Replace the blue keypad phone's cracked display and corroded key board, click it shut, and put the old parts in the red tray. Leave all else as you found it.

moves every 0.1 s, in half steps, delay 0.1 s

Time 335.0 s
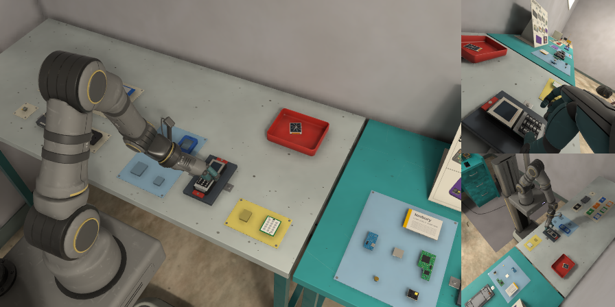C550 R466728423517595527587499451031t513509591i513569591m505537562e428615389

R502530499
R502524499
R500518500500500500500t500503500i500497500
R500510500t500505500i500495500
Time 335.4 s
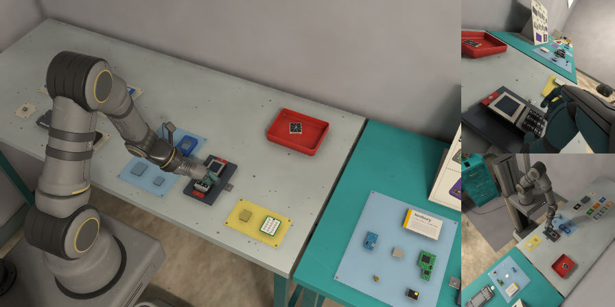C550 R466733423517594528587499450031t513509591i513569591m505537562e429617392

R500506500t501505500
Rt501505500i501495500
Ri501495500
Ri501495500
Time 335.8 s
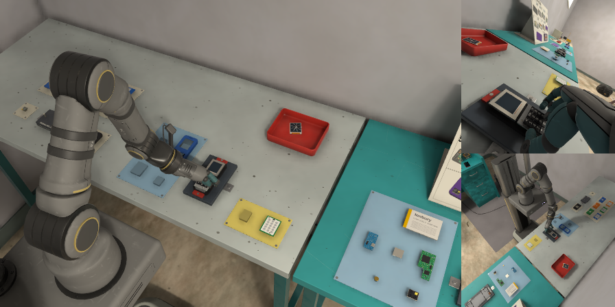C550 R466734423517594528587499450023t513515591i514563592m505537562e429618393

R502500499t500502500i500495500
Ri500495500
Rt501502500i499500500
Rt501504500i500501500
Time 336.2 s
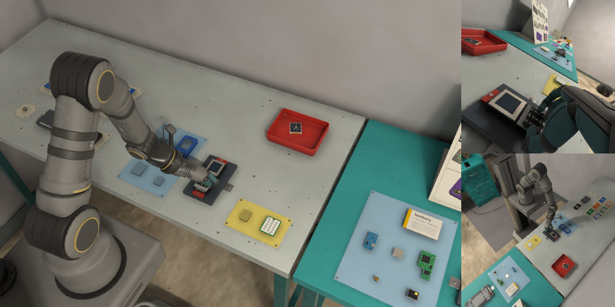C550 R466734423517594528587499450018t513518591i514559592m505537562e429618393

Rt500501499i500499499
R500498500t500501499i501495499m500500499
R502496499t500502499i501493498m500500498
R500488500t500503499m500500497
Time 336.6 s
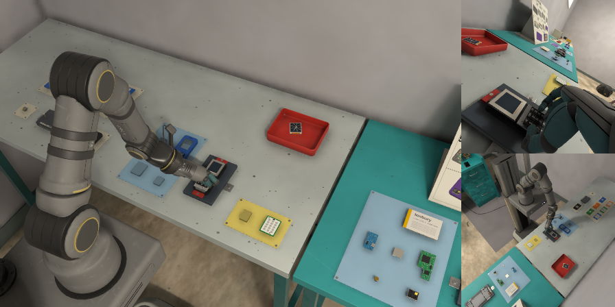C550 R466734423517595528587499450017t514518591i514560592m505537562e429618392

R501480502t500505499i501493498m500500497
R501474502t500503499i501495499m500500497
R502474499t500502499i501496499m500500497
R502478499
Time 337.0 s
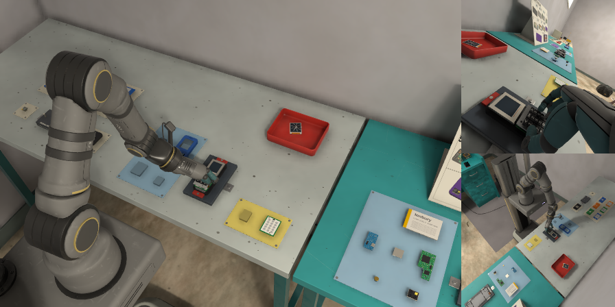C550 R466731423517594528587499450017t514518591i514559592m505537558e428615390

hold
hold
hold
hold
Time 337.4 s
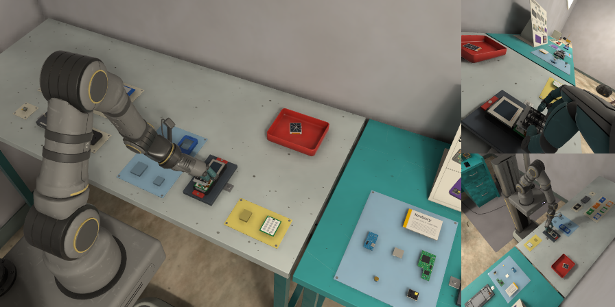C550 R466728423517594528587499450017t514518591i514559592m505537556e427614389

R488492502
R470482505
R438474509499500498500
R410474514
R388486516
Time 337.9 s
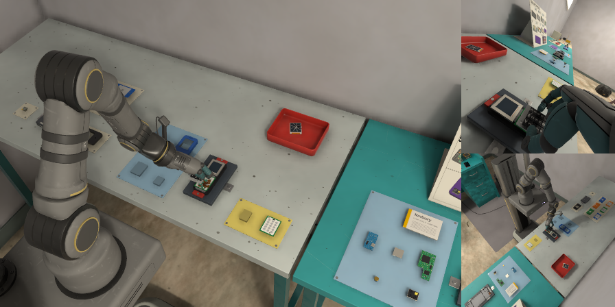C550 R460725424518594528587498450017t514518591i514559592m505537556e424612387

R378502519497502499500t500503499
R388526518497502499500i500495498m500500499
R406544515t500504499i500494498m500501498
R438556509t500503499i500496499
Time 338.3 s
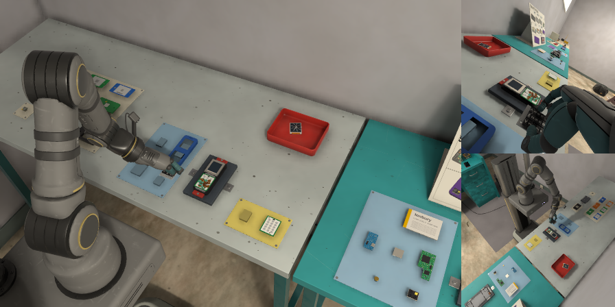C550 R440727427519594527586497449018t514518591i514559592m505537556e418616393

R464558505500500500500m500501500
R486550502m500500501
R496536499i501496498
R500520500
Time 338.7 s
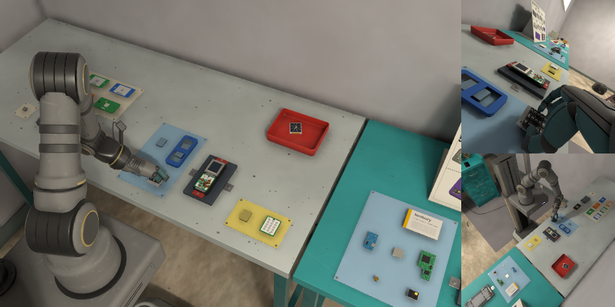C550 R434736428520594526586496449018t514518591i514559592m505538555e416622400

hold
hold
R502500499t500502499i500497499
Rt500501500i500499500
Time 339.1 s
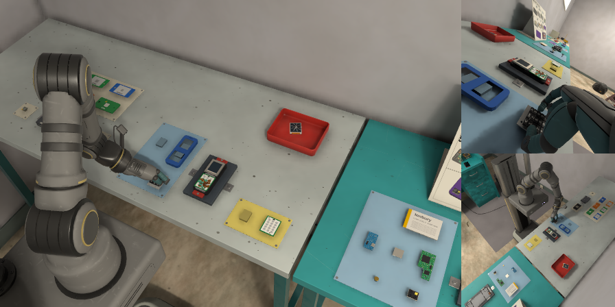C550 R433738428519594527586497449018t514518591i514559592m505537556e416623401

R502498499t500499500i500501500
Rt500498500
Rt500497500i500502500
Rt499494500i499507500m500499503
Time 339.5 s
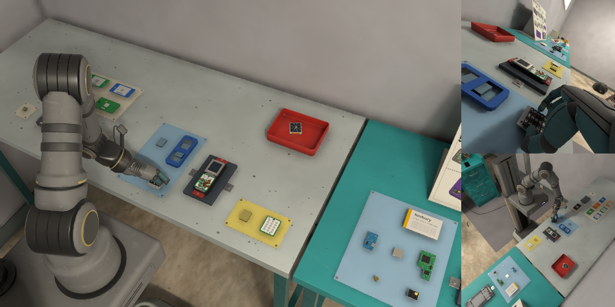C550 R433737428519594527586497449020t514517591i514560592m505537556e416623401

Rt497493500i498510499m500499504
Ri499508499m500500505
Rt500497500m500500504
R502498499i500501500
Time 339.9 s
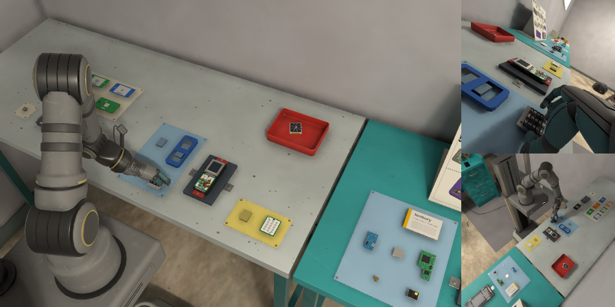C550 R433737428519594527586497449031t511510591i513569591m505537560e416623401

R502484499
R506468498498500501500t500501499i500499500
R526446496491500505500t500502500i500497500
R556432493485500511500t500501500i500499500
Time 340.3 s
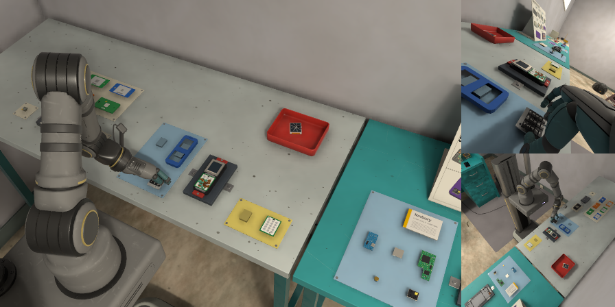C550 R434734428519595526586496449031t513510591i513569591m505536562e417620397

R593440488478498515500
R619460484472498519500
R628488481471498520500
R626510481472498517500
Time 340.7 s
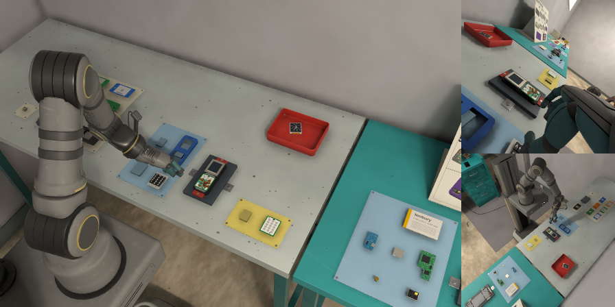C550 R449725426510599513587498450030t513510591i513568591m505536562e426614389

R602522483479498513500
R572526488486498509500
R540518494
R518510498
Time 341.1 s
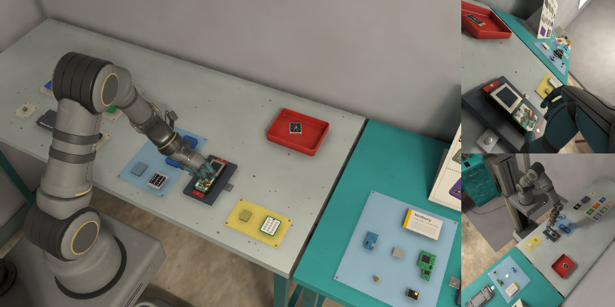C550 R465729423502600501587499451030t513510591i513568591m505536562e433617390

hold
R502500499
hold
hold
R500508500
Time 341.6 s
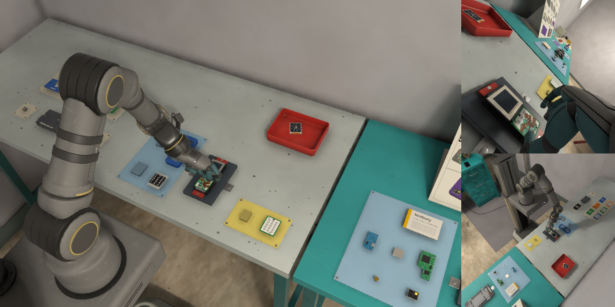C550 R466730423502600501587498451030t513510591i513568591m505536562e433618390

R500518500501502502500
R500526500
R502528499
R502522499
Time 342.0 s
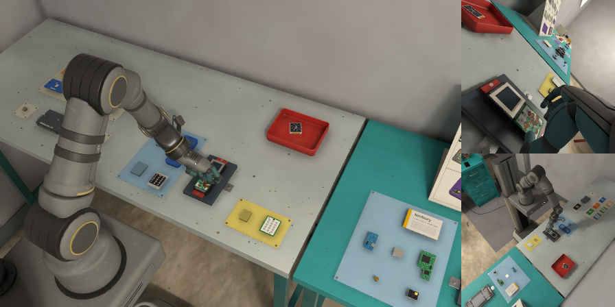C550 R466733423502600501587499451030t513510591i513568591m505536562e434620392

R502516499t500503499i500497500
R500510500t501506499i501492500
R500506500i501495500
Rt501504500i501495500
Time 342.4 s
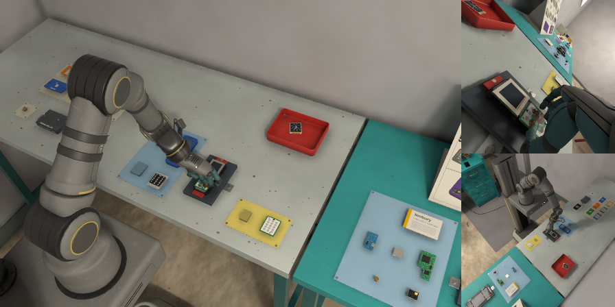C550 R466736423501600501587499451022t513515590i514563591m505536562e435621394

Ri500498500
Rt500498500i499500500
Rt499500500i500497499
Rt500501500i501496499m500500498
Rt500502500i501495499m500500497
Rt500503499
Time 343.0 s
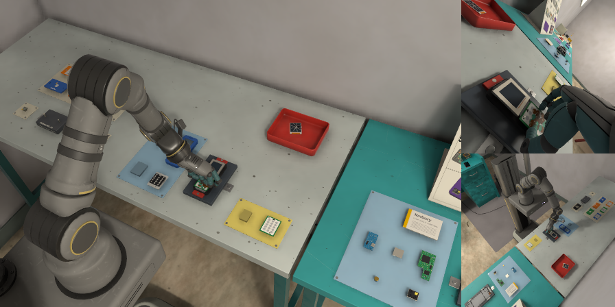C550 R466736423501600501587499451021t513515590i514562591m505537560e435621394

Rm500500498
Ri500495499m500500498
hold
hold
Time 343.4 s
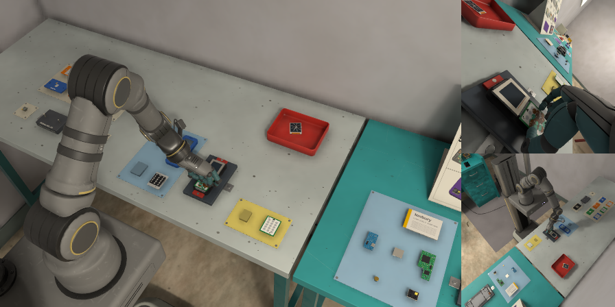C550 R466735423502600501587499451021t513516590i514562591m505537558e435621394

R500500500
R500498500
R500496500
R500494500
R500492500
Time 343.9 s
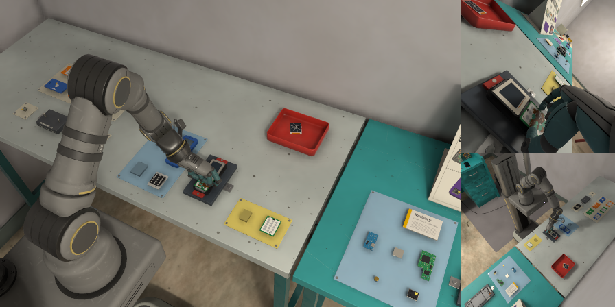C550 R466735423501600501587499451021t513516590i514562592m505537558e435621393

R502492499
R502490499
R502488499
R500486500
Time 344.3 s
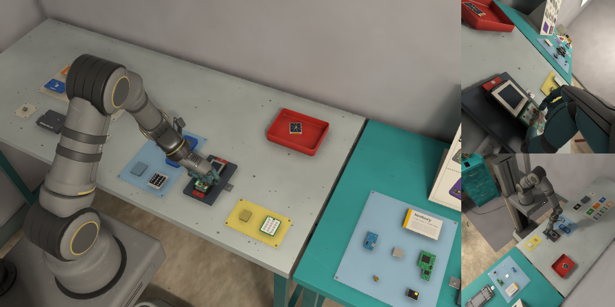C550 R466734423501600501587499451021t513516590i514562592m505537558e434620392

R500488500
R500492500
hold
hold
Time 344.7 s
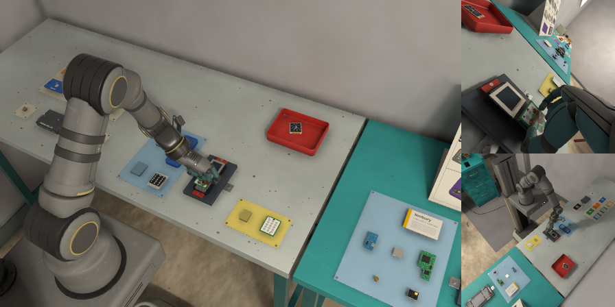C550 R466732423501600501587499451021t513516590i514562592m505537558e434619391

hold
R517496507500496500500
R533492517502492499500
R560486531501484497500
R583484545501476497500
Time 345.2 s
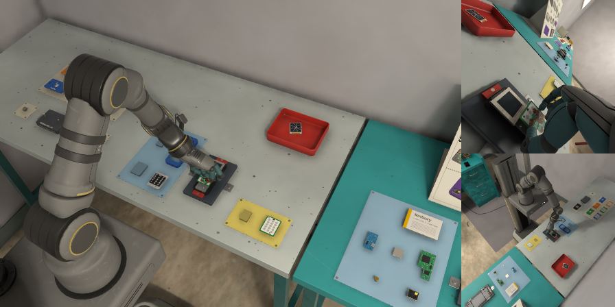C550 R470731425502600502589499454021t513516590i514562592m505537558e435619391

R603484554501466497500
R613486559501460497500
R615488560501456497500
R615492558501454497500
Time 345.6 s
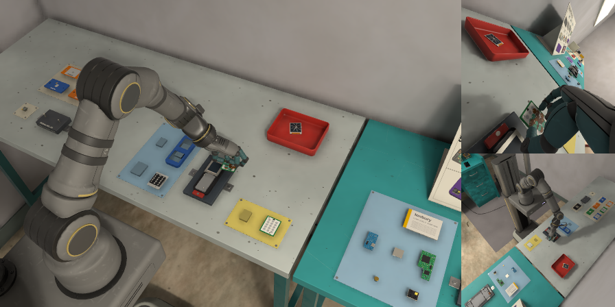C550 R488729435502600502597498474021t513516590i514562592m505537558e441623391

R610494558503454497500
R608496558503454497500
R608498558503452497500
R610500558503452497500
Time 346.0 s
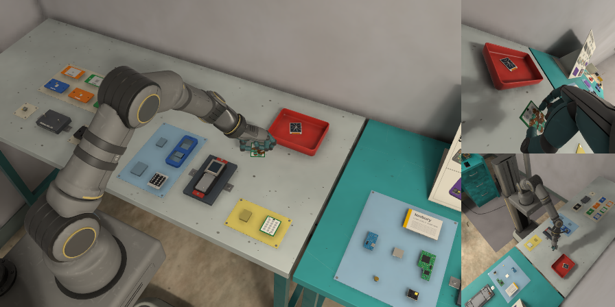C550 R507728445503600504600497501021t513516590i514562592m505537558e449629391

R613502561503452497500
R616504562503454497500
R614508563503458497500
R608510558503464497500
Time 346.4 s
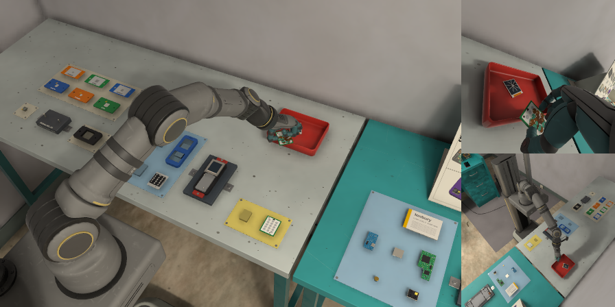C550 R526729455502600505596496528021t513516590i514562592m505537558e460642389

R590510545503474497500
R566508530504482499500
R538506515
R517504507502496499500
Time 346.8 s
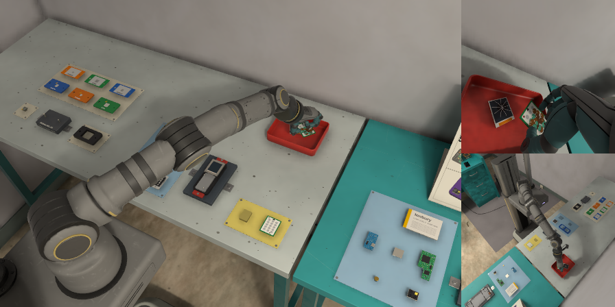C550 R538730462502600506592495540021t513516590i514562592m505537558e466660389

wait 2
R500498500
hold
R499506498
R497518499
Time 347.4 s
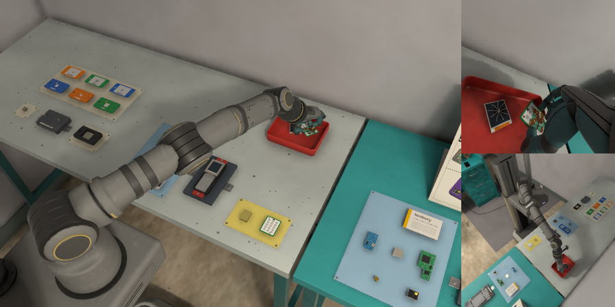C550 R539730462503600507592495540021t513516590i514562592m505537558e466661389

R497532499
R498542501
R498544501
R498538501
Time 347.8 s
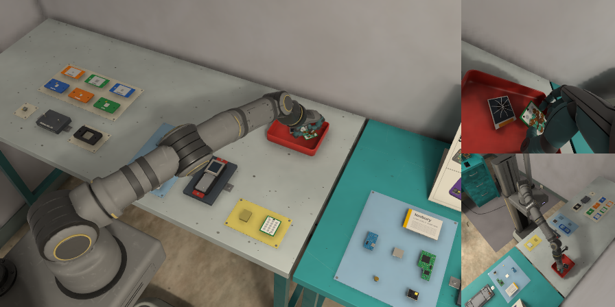C550 R539736462503600507592495540021t513516590i514562592m505537558e465665390

R500524500t500502500i501494498
hold
Rt500501500i501497499
Rt500500499i500501500
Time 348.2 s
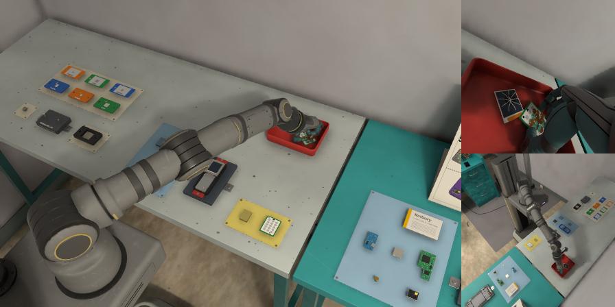C550 R539740462503600507592495540021t514516591i514562592m505537558e465668391

R500500500t500499499
Rt499498500i499502500
R500498500t499497500i499503500
Rt499495501i499506500m500500501
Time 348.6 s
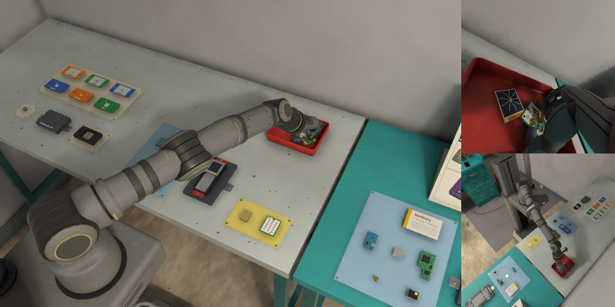C550 R539740462503600507592495540023t513514590i513563592m505537558e465668391

Rm500500503
Rm500500504
R500496500
R500480500m500500502
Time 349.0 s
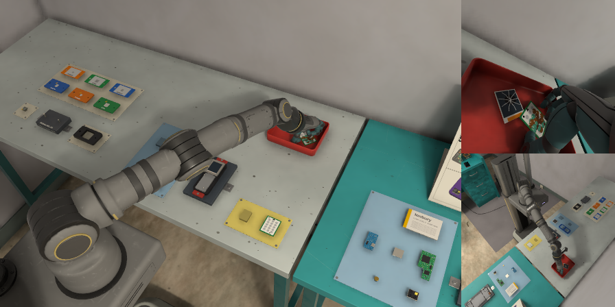C550 R539740462503600507592495540030t513510591i513569592m505536561e465668391

R499460496500502500500
R492436480500506500500
R480424456498514501500e498380473
R465434423499526503500e482356470
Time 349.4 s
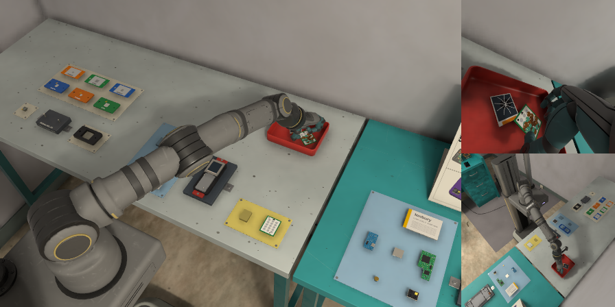C550 R538733461503600507592494538030t513510591i513569592m505536562e466656388

R454454393499536503500
R448474374499544503500
R446486368497548503500
R445496371497550503500
